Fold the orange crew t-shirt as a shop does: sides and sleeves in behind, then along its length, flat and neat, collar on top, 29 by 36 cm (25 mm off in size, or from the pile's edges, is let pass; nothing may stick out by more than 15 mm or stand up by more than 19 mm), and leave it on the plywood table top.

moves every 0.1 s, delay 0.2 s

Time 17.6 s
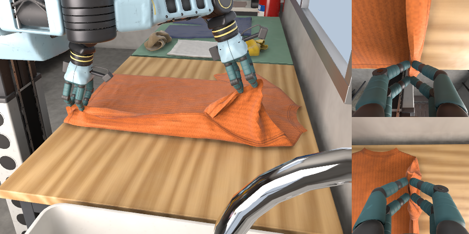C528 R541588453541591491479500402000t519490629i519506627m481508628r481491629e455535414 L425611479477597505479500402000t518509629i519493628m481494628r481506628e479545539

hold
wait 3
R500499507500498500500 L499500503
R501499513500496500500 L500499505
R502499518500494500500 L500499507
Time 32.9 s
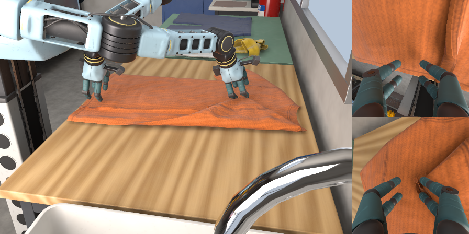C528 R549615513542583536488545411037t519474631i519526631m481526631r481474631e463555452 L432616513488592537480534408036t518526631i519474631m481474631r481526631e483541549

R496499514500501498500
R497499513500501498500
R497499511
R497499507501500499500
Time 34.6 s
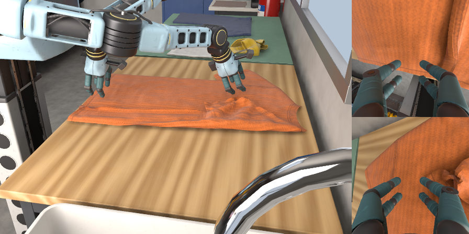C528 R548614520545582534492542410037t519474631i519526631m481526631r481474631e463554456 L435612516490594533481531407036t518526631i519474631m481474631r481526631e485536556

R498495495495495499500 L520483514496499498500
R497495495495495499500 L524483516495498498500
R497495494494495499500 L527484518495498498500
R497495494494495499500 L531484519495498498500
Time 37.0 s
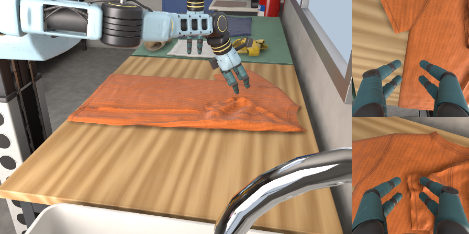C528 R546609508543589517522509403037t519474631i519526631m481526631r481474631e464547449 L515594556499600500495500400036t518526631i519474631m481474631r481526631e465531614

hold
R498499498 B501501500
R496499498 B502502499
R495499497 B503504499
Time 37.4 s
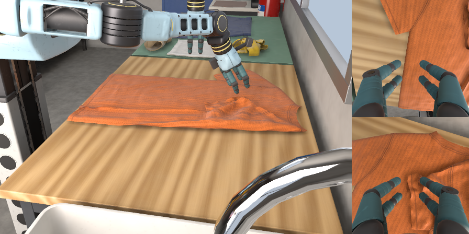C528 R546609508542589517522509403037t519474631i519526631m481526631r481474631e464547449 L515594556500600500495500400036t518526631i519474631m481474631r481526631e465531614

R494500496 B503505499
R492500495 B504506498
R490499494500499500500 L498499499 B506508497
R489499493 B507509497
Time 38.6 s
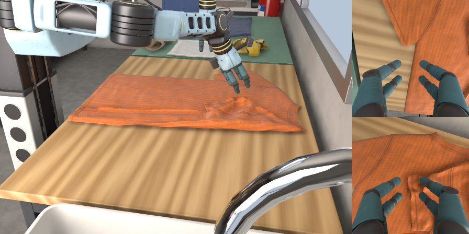C528 R547608508543589517521508403037t519474631i519526631m481526631r481474631e472545443 L527594563500600500493500400036t518526631i519474631m481474631r481526631e478531622

R485500491500499501500 B510512497
R485500490 B509512497
R486499491500499500500 B508511496
R487499492500499500500 B508510497
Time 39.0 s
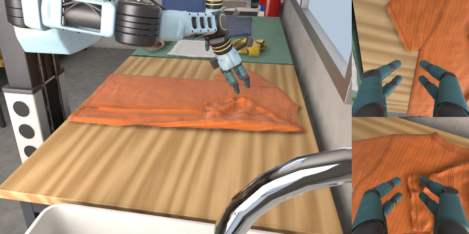C528 R547609508543589517521509403037t519474631i519526631m481526631r481474631e475545441 L533594566500600500492500400036t518526631i519474631m481474631r481526631e485531626

R488499493 B507509498
R489499493 B506508498
R490499494500499500500 B505507497
R491499495 B505506498
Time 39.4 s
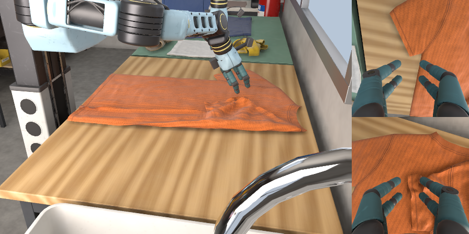C528 R546609508543589517521509403037t519474631i519526631m481526631r481474631e476544439 L537594568500600500491500400036t518526631i519474631m481474631r481526631e490531628

R494500496e499497497 B504505499
R496500497
R497499498 B501501499
hold
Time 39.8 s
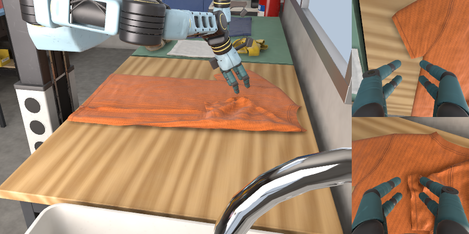C528 R546609508543589517522508403037t519474631i519526631m481526631r481474631e477543439 L539594569500600500490500400036t518526631i519474631m481474631r481526631e492531630

hold
hold
hold
R498502500499500502500
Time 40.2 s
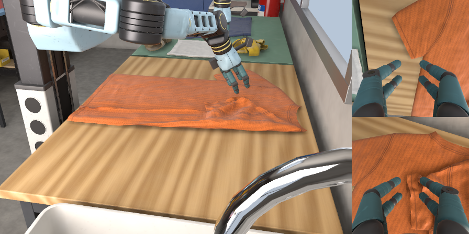C528 R546608507543589517521509403037t519474631i519526631m481526631r481474631e477543438 L539594569500600500490500400036t518526631i519474631m481474631r481526631e492531629

R498504501498499504500
R498507501497498506500
R498508501496498507500
R498509501496498509500
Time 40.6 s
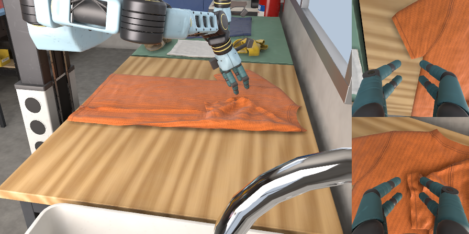C528 R546610508539591516522507403037t519474631i519526631m481526631r481474631e478544440 L539594569500600500490500400036t518526631i519474631m481474631r481526631e492531629

R498510501495498510500
R498510501495497510500
R498510501495497510500
R499509500495497510500
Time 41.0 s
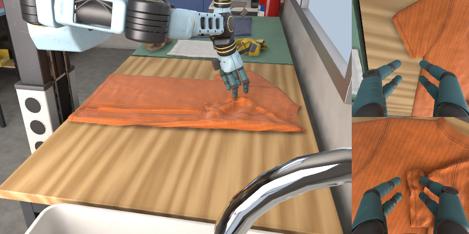C528 R545614508528595512524505403037t519474631i519526631m481526631r481474631e480545446 L539594569500600500490500400036t518526631i519474631m481474631r481526631e492531629

R500509499495498510500
R500509499495498510500
R499509499495498510500
R500508498495498509500
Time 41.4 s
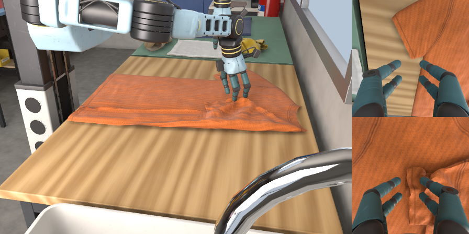C528 R545617508515599507527503404037t519474631i519526631m481526631r481474631e482547453 L539594569500600500490500400036t518526631i519474631m481474631r481526631e492531629

R500507498495498509500
R500506498496498507500
R499505499497498506500t500501500i500499500m500499500r500501500
R499503498t500504499i500493498m500493498r500507498
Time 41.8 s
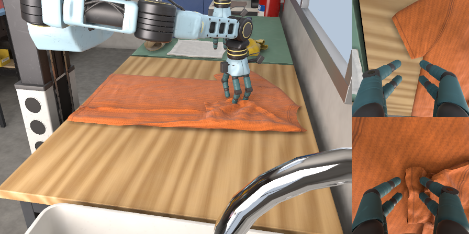C528 R545620508503600502529501404036t519474631i519526631m481526631r481474631e483549462 L539594569500600500490500400036t518526631i519474631m481474631r481526631e492531629

R499501497t500504500i500496500m500496500r500504500
R499500497t500506499i500490498m500490498r500510498
R499500497t500503501i500497501m500498501r500502501
R499500497t500504499i500494499m500494499r500506499
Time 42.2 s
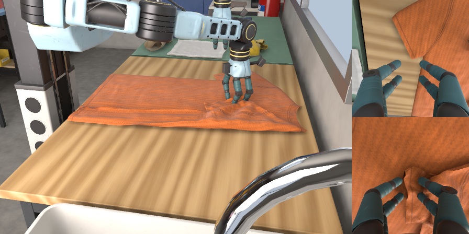C528 R546621507500600500530500405028t519478631i519522630m481521631r481479630e483549465 L539594569500600500490500400036t518526631i519474631m481474631r481526631e492531629

R499500497t500510497i500485495m500485495r500514495
R499500497t500517493i500475489m500475489r500525489
R499500497t500518493i500473487m500473487r500526487
R500499497t500513495i500481491m500481491r500519491
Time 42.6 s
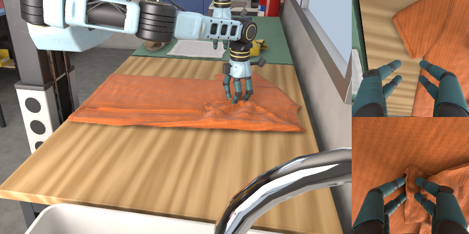C528 R546621507501600500530500405005t519488628i519509627m481508627r481492627e483549464 L539594569500600500490500400036t518526631i519474631m481474631r481526631e492531629

R499499497t500509497i500487494m500483492r500517492
R499499497
R499500496t500513494i500482490m500479488r500522488
R500500496t500518491i500476484m500472482r500528482
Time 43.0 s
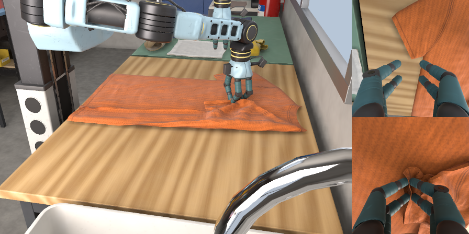C528 R546621506501600500530500405000t519490628i519505626m481508628r481492628e483549464 L539594569500600500490500400036t518526631i519474631m481474631r481526631e492531629

R500500496i500475484m500471481r500529481
R500499496t500519490i500474483m500470480r500529480
R499499496i500473482r500530480
hold
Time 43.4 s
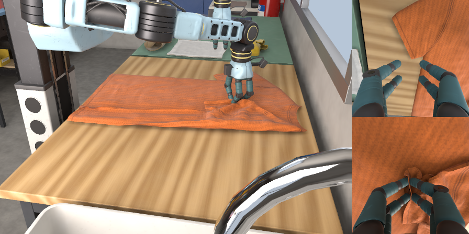C528 R547621505500600500530500405000t519491628i519506627m481508628r481492628e483549464 L539594569500600500490500400036t518526631i519474631m481474631r481526631e492531629

Ri500473481m500469479r500530479
Rt500519490
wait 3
Ri500473481r500531479
hold
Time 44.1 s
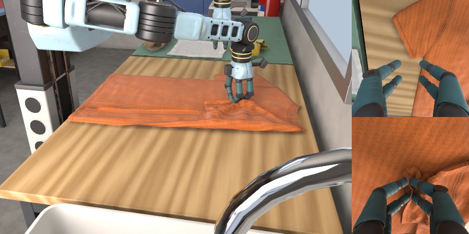C528 R547621504501600500530500405000t519491628i519505627m481508629r481493628e483549463 L539594569500600500490500400036t518526631i519474631m481474631r481526631e492531629

Rt499520489
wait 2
R499496498m500468478r500531478
R499490498501501498500
R498485498501501496500i500472481
R498481497502501495500
R498480497502502494500
R498478496502502494500
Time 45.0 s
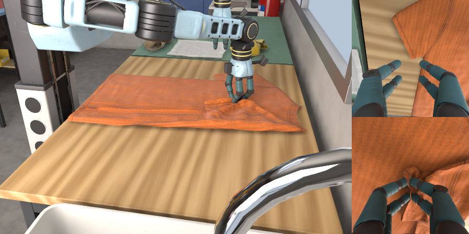C528 R547619504503600501529500404000t519491628i519505627m481508629r481493628e483548461 L539594569500600500490500400036t518526631i519474631m481474631r481526631e492531629

R498477496502502494500
R498475495502502494500
R498474494502502494500
R498473492502503494500
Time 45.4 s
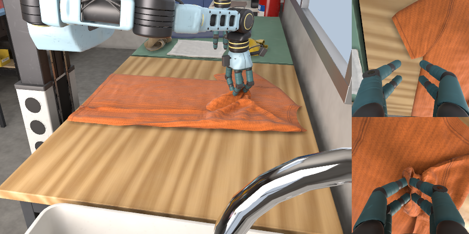C528 R547612503510599503527500404000t519491628i519505627m481508629r481493628e482544453 L539594569500600500490500400036t518526631i519474631m481474631r481526631e492531629

R497473490502503494500
R497472488502503493500
R497472486502504493500
R497472484502505494500
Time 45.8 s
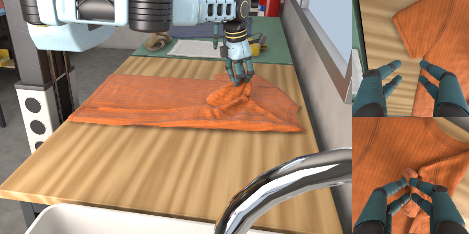C528 R546601500519598504524500403000t519491628i519505627m481508629r481493628e480538444 L539594569500600500490500400036t518526631i519474631m481474631r481526631e492531629

R496473481502505495500
R496473479501505495500
R496474477501506495500
R495475475501507495500
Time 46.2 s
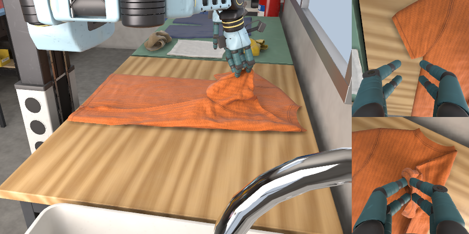C528 R546593496526596505519500402000t519491628i519505627m481508629r481493628e477534439 L539594569500600500490500400036t518526631i519474631m481474631r481526631e492531629

R495478473501507495500
R494480471500508495500
R494483470500508495500
R494485469500509495500
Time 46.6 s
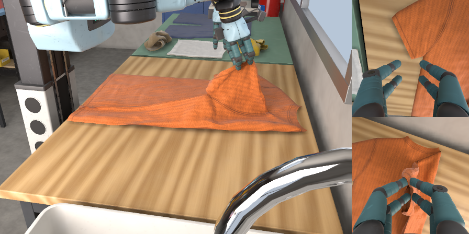C528 R544583486533594504511500401000t519491628i519505627m481508629r481493628e471530429 L539594569500600500490500400036t518526631i519474631m481474631r481526631e492531629

R494487468500509496500
R493490467500509496500
R493492467500509497500e482495482
R493494467500510497500
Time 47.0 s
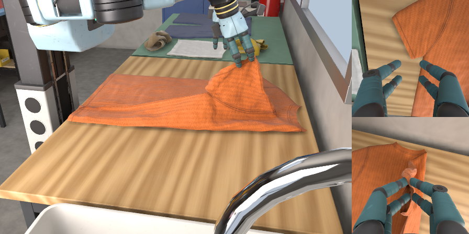C528 R542578475539592500500500400000t519491628i519505627m481508629r481493628e464528421 L539594569500600500490500400036t518526631i519474631m481474631r481526631e492531629

R493496467500510498500
R493498468500510499500
R493500469500509500500
R493502470499509500500
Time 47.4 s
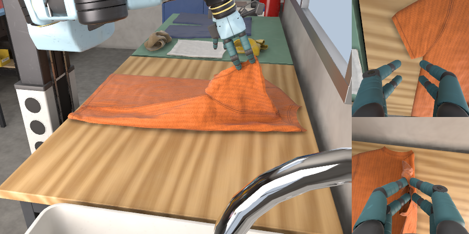C528 R540576464542591495488500401000t519491628i519505627m481508629r481493628e458528416 L539594569500600500490500400036t518526631i519474631m481474631r481526631e492531629

R493503471499509501500
R494504472500509501500
R494504473500509501500
R494505474500508501500i500472480
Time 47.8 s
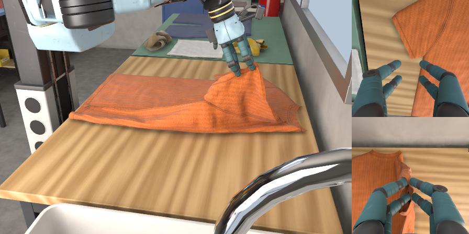C528 R538577453541591491477500403000t519491628i519505627m481508629r481493628e453529412 L539594569500600500490500400036t518526631i519474631m481474631r481526631e492531629

R494505476500508502500
R494506477500507502500
R495505479500507502500
R495505480501507502500
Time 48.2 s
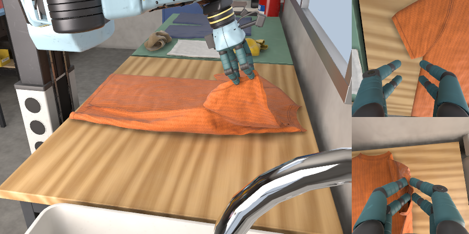C528 R536579444538592487468500405000t519491628i519505627m481508629r481493628e449530410 L539594569500600500490500400036t518526631i519474631m481474631r481526631e492531629

R495505482501506502500
R496505484500505501500
R497503489500504501500
R498501494
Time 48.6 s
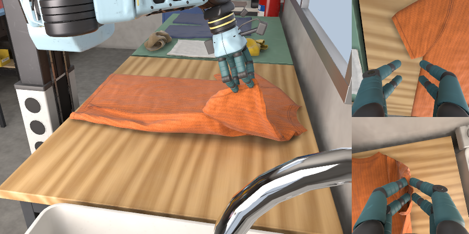C528 R534581437535593485461500408000t519491628i519505627m481508629r481493628e447531408 L539594569500600500490500400036t518526631i519474631m481474631r481526631e492531629

hold
hold
hold
hold
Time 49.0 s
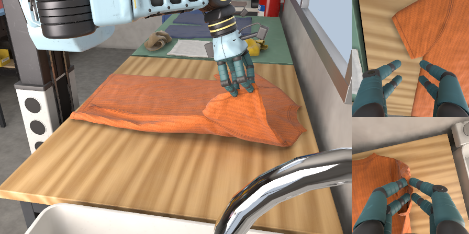C528 R534582435534593484458500409000t519491628i519505627m481508629r481493628e447531408 L539594569500600500490500400036t518526631i519474631m481474631r481526631e492531629

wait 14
R499499505500498499500
R500500509500497499500
R501500514500495499500
R502500516500495499500
R502499518500494499500
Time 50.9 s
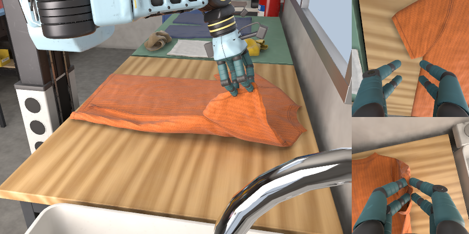C528 R534582436535593485460500408000t519491628i519505627m481508629r481493628e447531408 L539594569500600500490500400036t518526631i519474631m481474631r481526631e492531629

R502499519500493499500
R502500521499493498500e509496506
R503500521499493498500
R503501522500493499500
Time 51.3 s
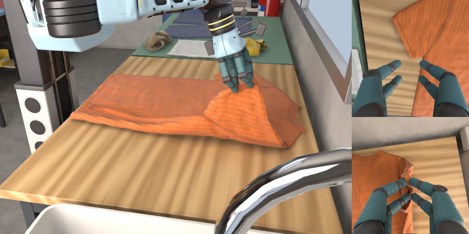C528 R535582442536592487466500406000t519491628i519505627m481508629r481493628e449531409 L539594569500600500490500400036t518526631i519474631m481474631r481526631e492531629

R503502523500492499500
R503503524500492499500
R503503525500491499500
R504504526501491500500
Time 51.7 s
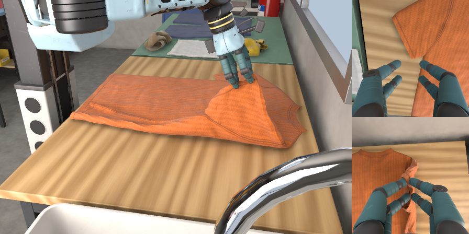C528 R537583451539591490476500403000t519491628i519505627m481508629r481493628e453530412 L539594569500600500490500400036t518526631i519474631m481474631r481526631e492531629

R504506526501491500500
R504508526501491501500
R503509526500491501500
R503510526500491502500
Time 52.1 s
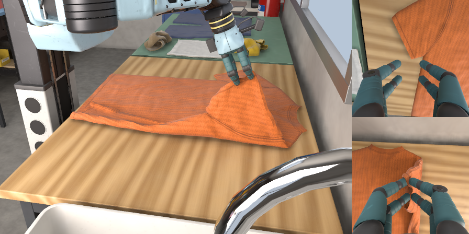C528 R539584460540591495487500401000t519491628i519505627m481508629r481493628e458531415 L539594569500600500490500400036t518526631i519474631m481474631r481526631e492531629

R504511526500491502500
R504512525500491503500
R504513525500491503500
R503514524500492504500
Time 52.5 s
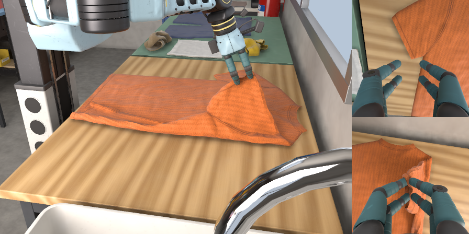C528 R541588469538593499497500400000t519491628i519505627m481508629r481493628e463533420 L539594569500600500490500400036t518526631i519474631m481474631r481526631e492531629

R503515524500492505500
R503516523500491505500
R503516522500491505500
R503517521499492506500
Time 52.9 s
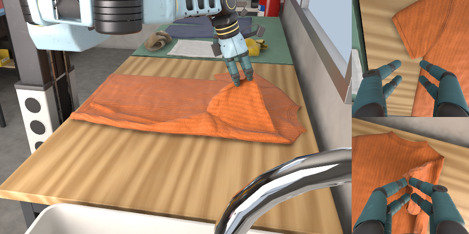C528 R543593477533594502506500400000t519491628i519505627m481508629r481493628e468534424 L539594569500600500490500400036t518526631i519474631m481474631r481526631e492531629

R503518520499492506500
R502518518499493507500
R502518516499493507500
R501518513498493507500
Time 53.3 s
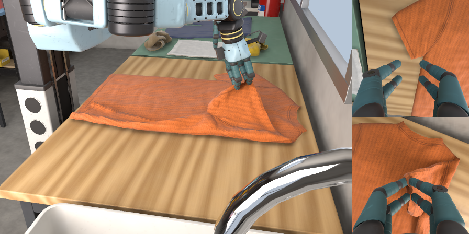C528 R544600485525597505518500402000t519491628i519505627m481508629r481493628e474538433 L539594569500600500490500400036t518526631i519474631m481474631r481526631e492531629

R501518512498494506500
R501518510498494506500
R501517509498495506500
R501517507498495506500
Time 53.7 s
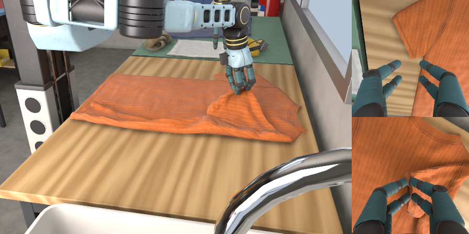C528 R545607490516599504525500403000t519491628i519505627m481508629r481493628e478541440 L539594569500600500490500400036t518526631i519474631m481474631r481526631e492531629

R501516506499496505500
R500514505499496504500
R499512505499496504500
R499507503
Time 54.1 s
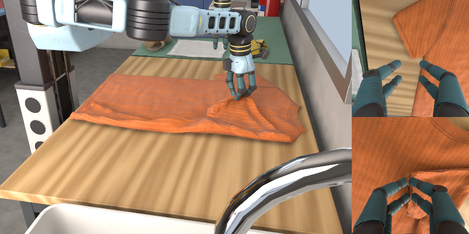C528 R546613493508600503531500405000t519491628i519505627m481508629r481493628e480545447 L539594569500600500490500400036t518526631i519474631m481474631r481526631e492531629

R499504501499499501500
hold
hold
hold
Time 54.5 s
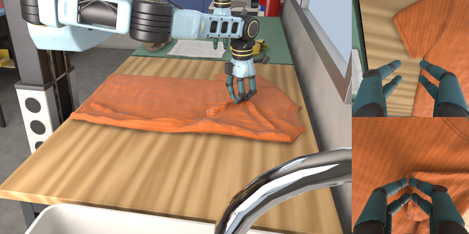C528 R546616494505600502533500406000t519491628i519505627m481508629r481493628e481546450 L539594569500600500490500400036t518526631i519474631m481474631r481526631e492531629

hold
hold
hold
R499499499
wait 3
R499499499501500499500 L490499489500501500500
R499499499501500497500 L480499479500502501500
R498499499502500496500 L471500468501503502500
